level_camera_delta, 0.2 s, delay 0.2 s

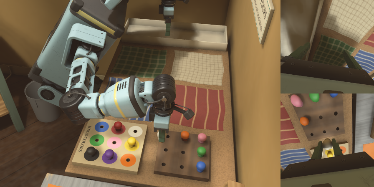R 71 810 675, 2 100 0, -17 0 -99, 31. L 128 768 1325, 0 100 0, -3 0 -100, 110. Base. Camera 1730, -1 67 74, 100 1 0

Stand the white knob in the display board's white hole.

R443502558501500501495 L500500500 B500500500
